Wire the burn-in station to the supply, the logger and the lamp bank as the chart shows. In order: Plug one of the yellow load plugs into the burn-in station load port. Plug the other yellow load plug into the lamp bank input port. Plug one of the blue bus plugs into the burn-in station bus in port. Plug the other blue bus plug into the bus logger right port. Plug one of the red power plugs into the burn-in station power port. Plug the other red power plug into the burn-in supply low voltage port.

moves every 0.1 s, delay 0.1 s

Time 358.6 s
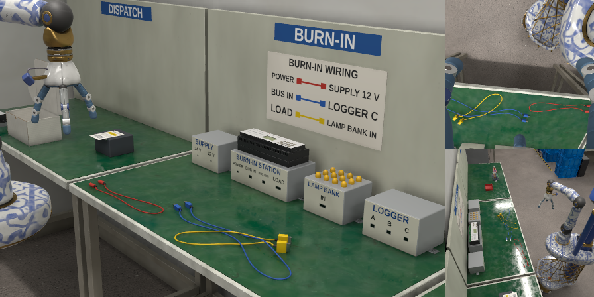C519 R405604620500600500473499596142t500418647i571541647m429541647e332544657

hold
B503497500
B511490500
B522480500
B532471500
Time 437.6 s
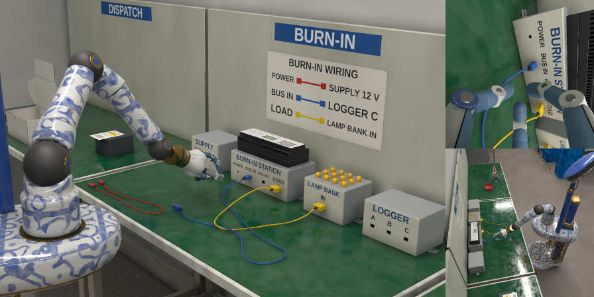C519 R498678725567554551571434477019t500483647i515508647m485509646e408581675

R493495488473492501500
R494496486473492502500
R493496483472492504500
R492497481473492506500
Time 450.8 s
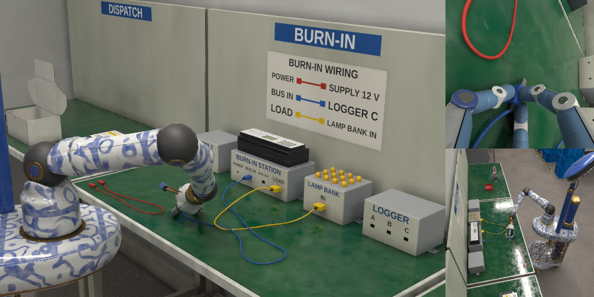C519 R470694697470553579572458556011t500485645i508504645m486510645e476609585

R500502501t500495502i503503502m501498501
R500503501t500496502
Ri503502502
R500504501t500499501i498498499m501497499
Rt500505498i489493493m509493494
Rt500511495i482489488m516488489
Rt500512494i482490488m518487488
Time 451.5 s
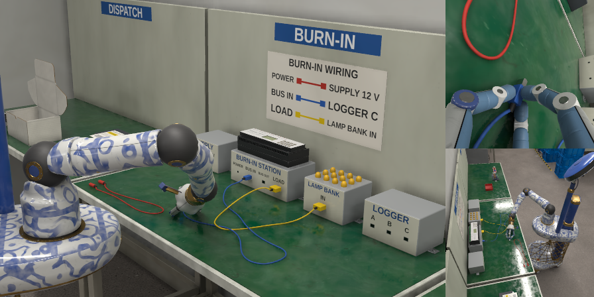C519 R470694697469553579572458556011t500485644i509505646m488509646e476609585

Rm516488489
hold
hold
R501503501501497500500
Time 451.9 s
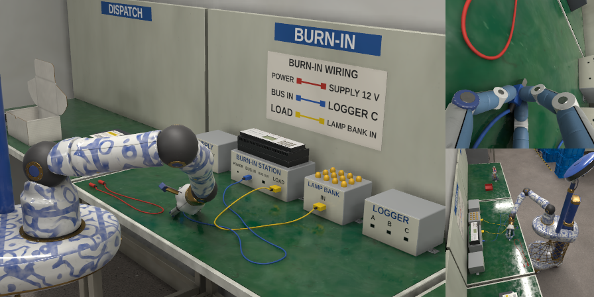C519 R470694697469553579572458556007t500487644i508504645m490508645e476610585

R501503501503495501500
R501503500503494502500
R501503500503494502500
R500502500
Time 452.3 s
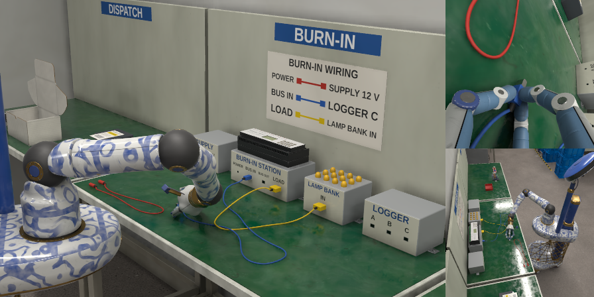C519 R470694697463549579569457559006t500487644i507504645m490508645e477613585

R500500500500498500500
R500498500
R500496500t500512494i486491490m514488490
R500493500
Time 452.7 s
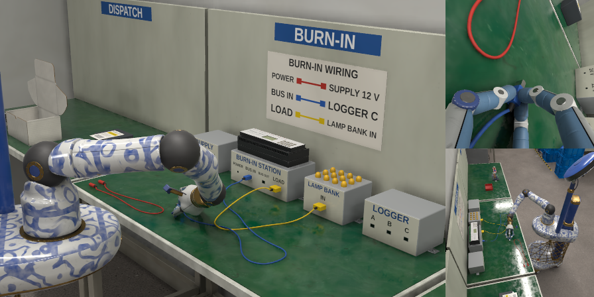C519 R470694697460548578567457560005t500486644i504503644m490508645e477613586

R500492500t500511494i493495495m512488491
R499494500t500510495i498498498m510488492
Rt500508496i500499500m507489494
Rm507488494
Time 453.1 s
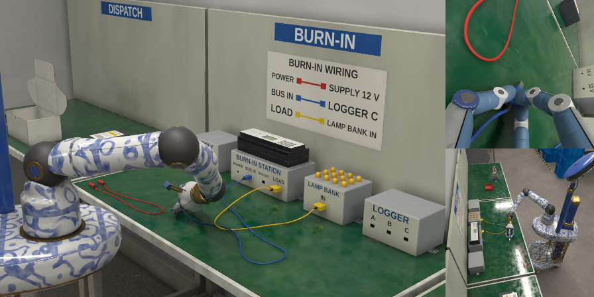C519 R470691697461548578567457560003t500486644i502500642m491508645e476611586

Ri499500500
hold
R500502500
R500505500t500510495i500499500m507487493
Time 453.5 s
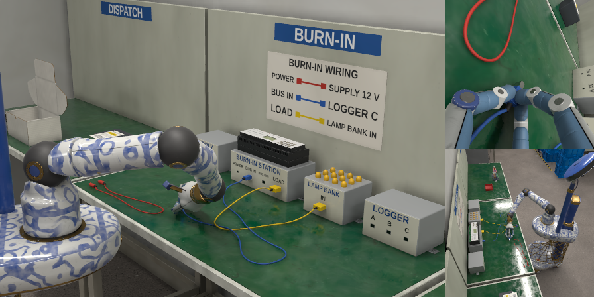C519 R470691697460548578567457560003t500486645i502501642m490508645e476611585

R500505500
R500504500
Ri500501501m507486493
R500501500
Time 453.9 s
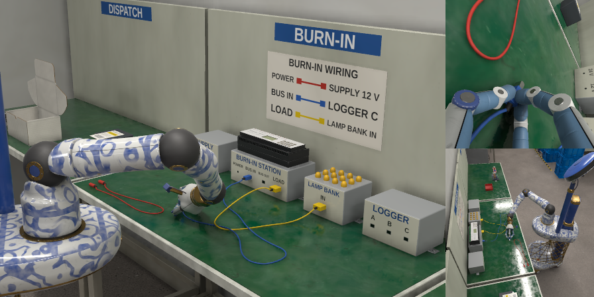C519 R470693697460548578567457560003t500486645i503500642m490507645e477612586

hold
Rt500511494i501500500
Rt500508496m505489495
Rt500503499i501500500m502496499
Rt500499500m499500500
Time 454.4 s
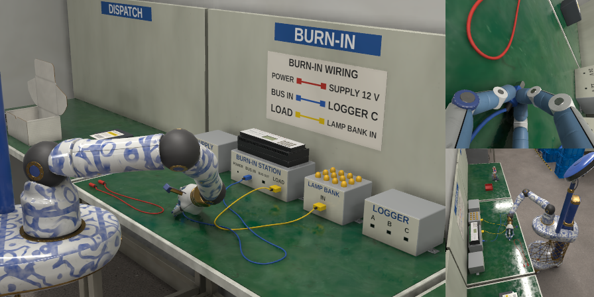C519 R470693697460548578567457560004t500486645i503501643m490507645e477613586

Rt500499500i501501500m499500500
R500499500
R501497499
R501494498
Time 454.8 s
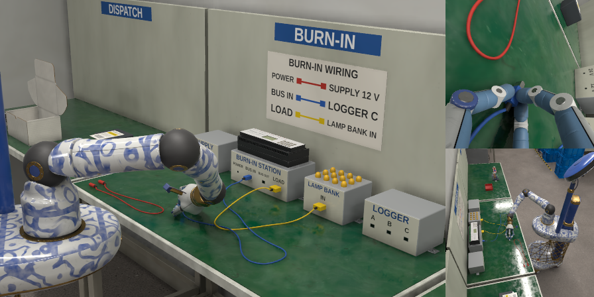C519 R470693697460548578567457560008t500484645i505502643m488509645e477612586

R502489497
R503485495500500501500m500499499
R506483491497502505500
R508482489494505510500
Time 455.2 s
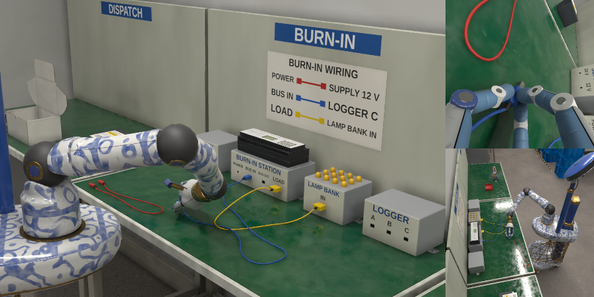C519 R471688695460548578568458560008t500484645i505502643m488508645e476609584

R507486490490507516500t500501499
R506491493487509521500
R505495495485510523500
R504496495485510523500
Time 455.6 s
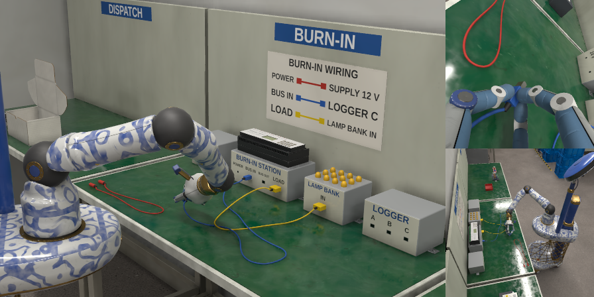C519 R474683691457549575582486556008t500484645i505502643m488508645e474600587

R504496494485510522500m501498499
R505497495484511521500
R504498495484511521500
R504499495483511521500m501499500
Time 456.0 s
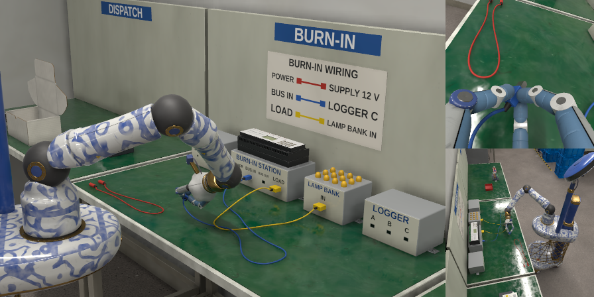C519 R476681689452551571587526541008t500484645i505502643m488508644e473594593

R504499496483511521500
R503500497483511521500
R503501497482511521500m501498500
R503501497482511520500
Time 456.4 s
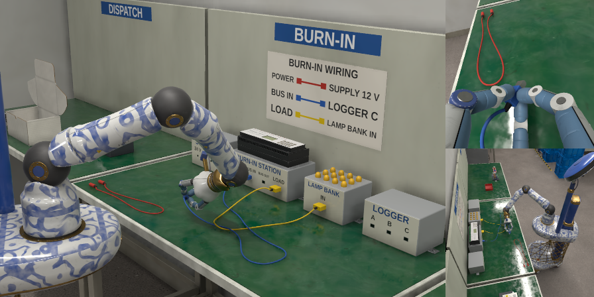C519 R477681687446551567578560517008t500484645i505502643m488508645e472591601

R502502497482511519500
R502503498482511519500m501498499
R501505499481511519500
R501506500481510518500
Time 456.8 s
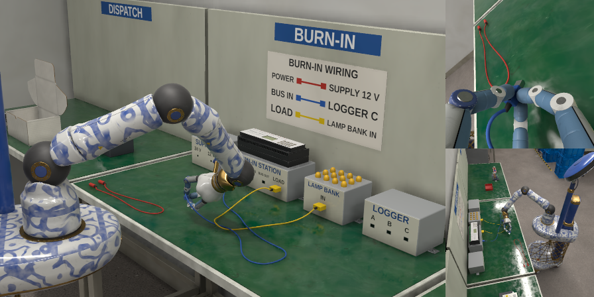C519 R478682686442552562558581487007t500484645i505502643m489508645e472591608

R499510502484509514500
R498513504489507510500
R498510503494503505500
hold
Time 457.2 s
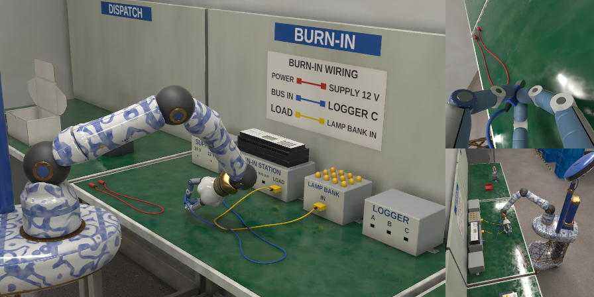C519 R478687687438553558539585464007t500484645i505502643m489508645e473593614

hold
hold
R500503500
R500507500
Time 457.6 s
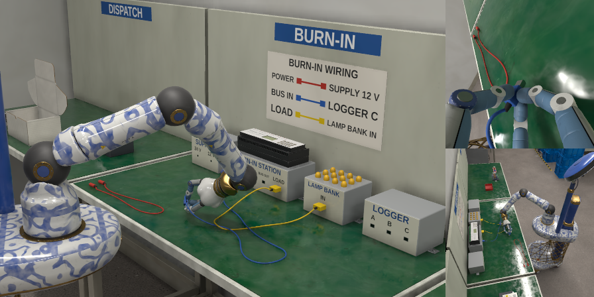C519 R478688687438553558539585464007t500484645i505502643m489508645e473594615

R500509500
R500508500t500502499m500498499
R500507500
R500505500
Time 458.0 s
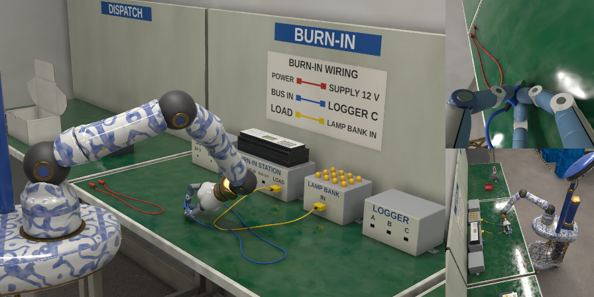C519 R477691687438553558539585464007t500484644i505502643m489508645e474596615

R500504500
R500503500
R500502500
hold
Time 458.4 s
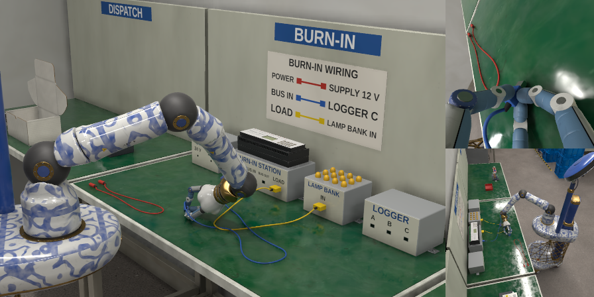C519 R478693687438553558539585464007t500484644i505502643m488508644e474598616

Rt500502500
Rt500503500
Rt500499500i502502500m498500500
Rt500495500i510506502m494501501
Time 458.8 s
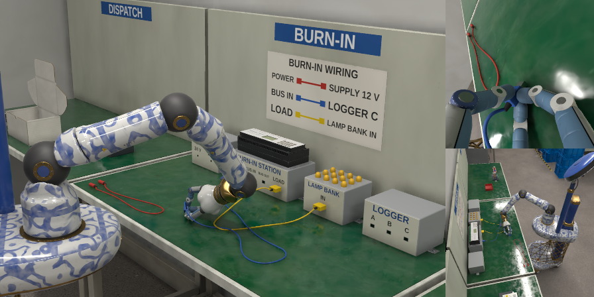C519 R478693687438553558539585464007t500485645i505502643m488508645e474598616

Rt500492501i512508503m492502502
Ri511507503
Rm497502501
Rt500500501i504502501
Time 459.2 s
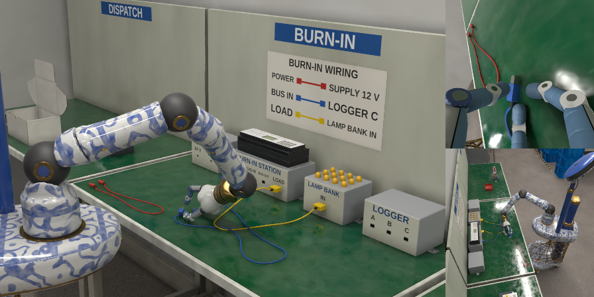C519 R478693687438553558539585464026t500477646i516509646m481510646e474598616

R501500499
R502499497
R504499496
R506499495
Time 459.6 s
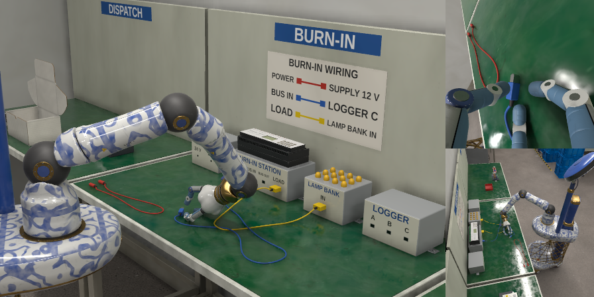C519 R478693686438553558539585464028t500478647i519511646m481511646e474598615

R508499493
R510498491
R511496489
R512492489
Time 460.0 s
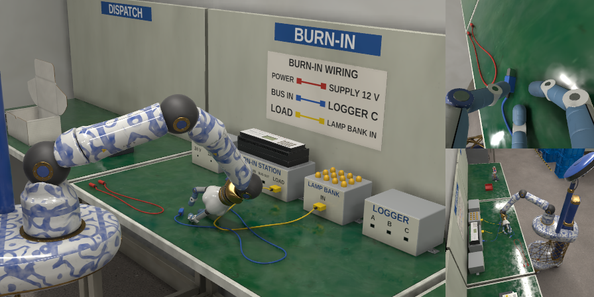C519 R482692683438553558539585464028t500478647i519511646m481511646e475599614

R512488489
R509486491
R506487494
R503492497
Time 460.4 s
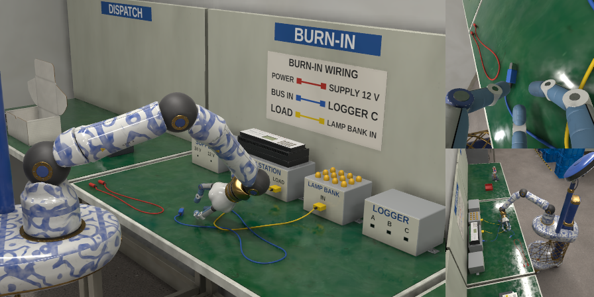C519 R486687678438553558539585464028t500478647i519511646m481511646e474597612

hold
R500499500
hold
R499499500500502500500t500503500i498499500m502499500
R492498498499510499500t500502499i498499499m502499499
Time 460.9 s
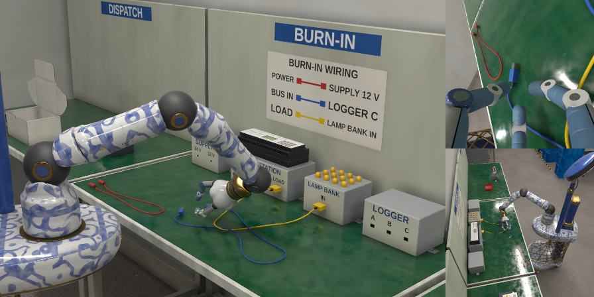C519 R487686678438553558539585464028t500478647i519511646m481511646e474596611

R484496495499519499500t500507497i491495496m509495496
R477494491499523499500t500503500i497499500m503499500
R472494490499524499500t500505499i494497498m506497498
R469495490500524499500t500498502i502501502m497502502
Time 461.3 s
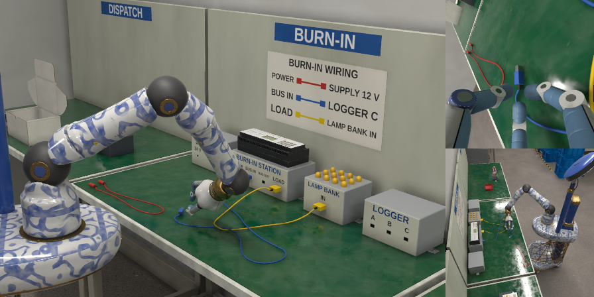C519 R480684676457555572528584453016t500483645i514508645m486508645e469585604

R468497490500523500500t500501499i498499499m502499499
R470501493501523501500t500507497i491494496m509495496
R473505496502522501500t500502500i499499500m501499500e496511451
R481510499502515501500t500506498i493496497m506496497
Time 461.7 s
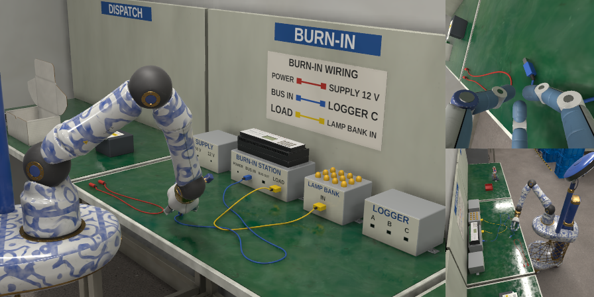C519 R468684674484554582511584447007t500487644i509505643m490506643e462577589

R489512502501508501500t500495503i507504504m494504504
R496509504t500495502i506504503
R498504502
hold
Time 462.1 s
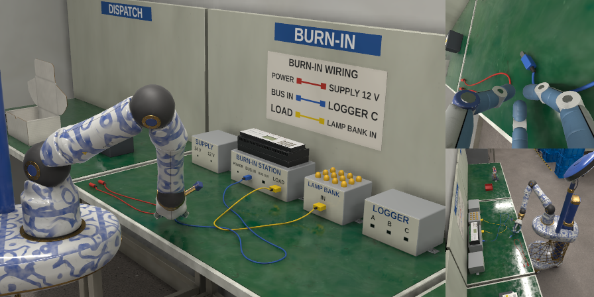C519 R464687675493553584504585447015t500484646i513507646m487508646e464585577

hold
R506500507m499500500
R511501515500499500500
R512504522500498500500
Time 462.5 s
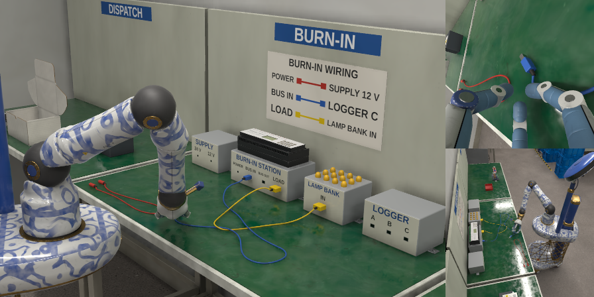C519 R465688677493553584505585447018t500482647i514509647m485509647e464586578

R511507523500498500500
R507509520
R505510514
R502509509
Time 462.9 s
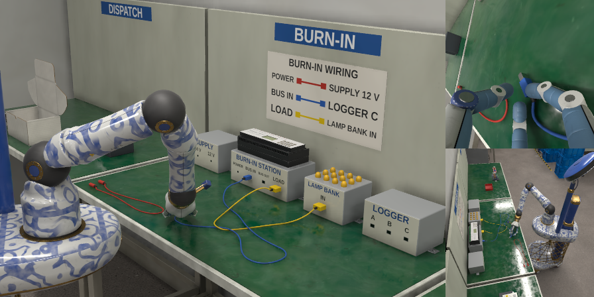C519 R469691685490553584506585447019t500482647i515508647m485509647e469590585

R501508505
R500505502
hold
R500501500
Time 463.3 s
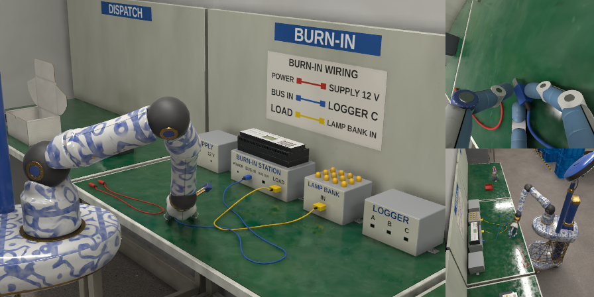C519 R470694687491553584506585447018t500482647i514507646m485507646e471594586

Rm500502500
Rt500503500i498500500m503501500
R500501500t500505500i496499500m504499500
R500502500
Rt500505500i500502500m500502500
